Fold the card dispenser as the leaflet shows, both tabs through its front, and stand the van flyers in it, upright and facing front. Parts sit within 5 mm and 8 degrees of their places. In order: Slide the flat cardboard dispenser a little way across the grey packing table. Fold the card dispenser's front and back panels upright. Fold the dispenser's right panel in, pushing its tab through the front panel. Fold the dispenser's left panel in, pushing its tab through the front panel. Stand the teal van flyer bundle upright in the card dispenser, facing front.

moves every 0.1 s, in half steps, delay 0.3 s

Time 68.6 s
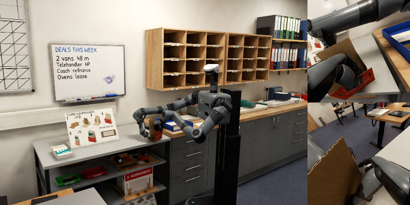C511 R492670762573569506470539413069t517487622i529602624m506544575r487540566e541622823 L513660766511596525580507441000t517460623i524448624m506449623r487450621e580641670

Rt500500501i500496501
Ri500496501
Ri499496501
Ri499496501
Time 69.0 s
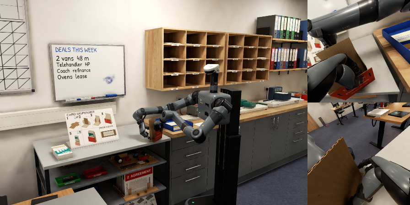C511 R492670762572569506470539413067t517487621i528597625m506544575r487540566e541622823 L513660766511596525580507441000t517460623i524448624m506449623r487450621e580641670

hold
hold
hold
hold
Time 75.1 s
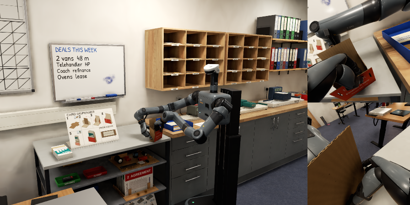C511 R495670767572569508473539412070t517487622i529602625m506544575r487540566e543622827 L513660767506596527580512441000t517460623i524448624m506448623r487450621e582642670

Ri501505498
hold
hold
R499502502
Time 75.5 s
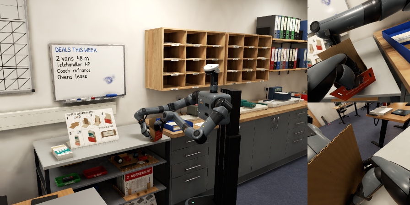C511 R495670767572568509473540412071t517487622i529605624m506544575r487540566e543622827 L513660767506596527580512441000t517460623i524448624m506448623r487450621e582642670

hold
hold
Ri500502499
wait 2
Ri500502499
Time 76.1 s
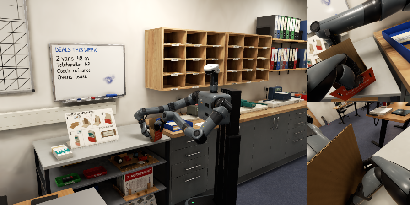C511 R495671767572568509473540412071t517487622i529606623m506544575r487540566e543622827 L513660767506596527580512441000t517460623i524448624m506448623r487450621e582642670

hold
hold
hold
hold
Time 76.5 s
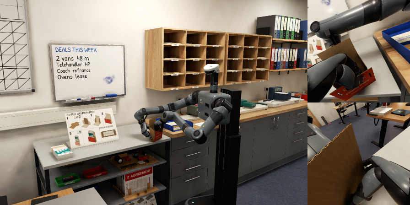C511 R495671767572568509473540412071t517487622i529605624m506544575r487540566e543622827 L513660767506596527580512441000t517460623i524448624m506448623r487450621e582642670

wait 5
Ri500503498
hold
Ri500504498
hold
hold
Ri501504497
hold
Ri501505497
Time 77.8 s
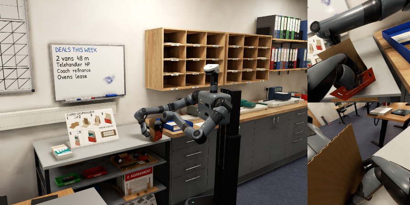C511 R495671767572568509473540412071t517487622i529605624m506544575r487540566e543622827 L513660767506596528580512441000t517460623i524448624m506448623r487450621e582642670

hold
Lm500506498r500505498
hold
hold
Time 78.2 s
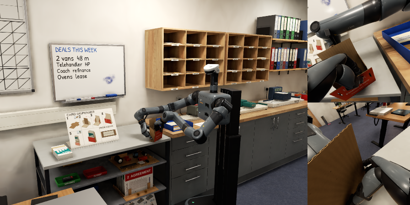C511 R495671767572568509473540412072t517487622i529607623m506544575r487540566e543622827 L513660767506596528580512441000t517460623i524448624m506448623r487450621e582642670

hold
hold
hold
hold
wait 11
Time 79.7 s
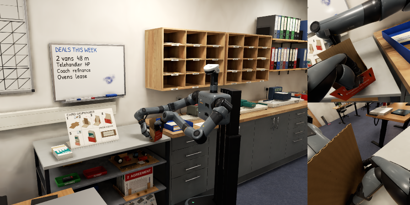C511 R495671767572568509473540412072t517487622i529607623m506544575r487540566e543622827 L513660767506596527580512441000t517460623i524448624m506448623r487450621e582642670

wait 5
R501502504
hold
hold
R499502502
hold
hold
hold
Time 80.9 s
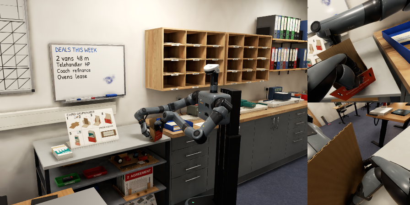C511 R496671768572568509473540412072t517487622i529607623m506544575r487540566e544622828 L513660767506596527580512441000t517460623i524448624m506448623r487450621e582642670

hold
Ri500503498
Ri500502498
hold
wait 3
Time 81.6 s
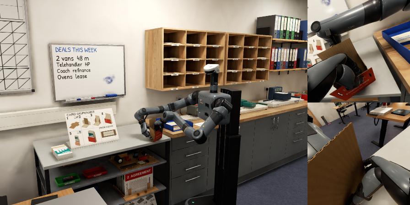C511 R496671768572568509473540412072t517487622i529607623m506544575r487540566e544622828 L513660767506596528580512441000t517460623i524448624m506448623r487450621e582642670

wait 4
Lt504469484i498519490m500507497r500506497
hold
hold
Ri500502498
hold
hold
R501500502
L498514501497500497500
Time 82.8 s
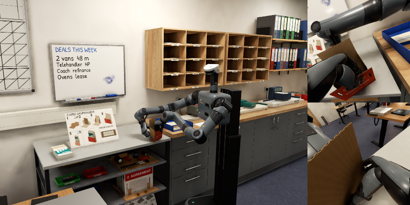C511 R496671768572568509473540412072t517487622i529607623m506544575r487540566e544622828 L513660767506596528580512441000t517460623i524448624m506449623r487451621e582642670

L497514503496498495500
R498502501 L495514504
L495514504
L496514501
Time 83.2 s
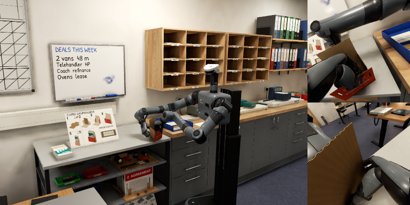C511 R496670768572568509473540412072t517487622i529607623m506544575r487540566e544622828 L513660767507596527580510441000t517460623i524448624m506449623r487451621e581641670

R501502502 L496514501
R501502504
R502502506i500503498
R504502505500502500500 L494514502500500500500
R505504503500504500500 L491514505
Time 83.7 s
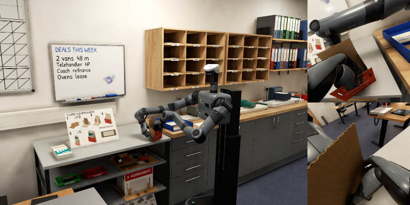C511 R496670768572568509473540412072t516487622i529607623m506544575r487540566e544622828 L512660768508596527580510441000t517460623i524448624m506449623r487451621e580641671

R504504501499506498500 L491514505
R502506501499506498500t504501501
R502506501
Rt506503501 L494514502
